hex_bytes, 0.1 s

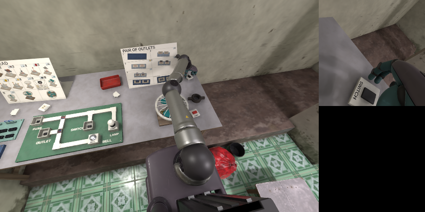R 260 759 818, 0 100 0, 86 0 52, 62, tips 15 9 124, 24 85 125, 6 86 125, -10 40 66, -21 39 60. Base. Camera 1608, 0 84 55, 100 0 0

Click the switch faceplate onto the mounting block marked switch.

80380580D80080080070B8018258008007D58008007D3800800800800800800800800800800
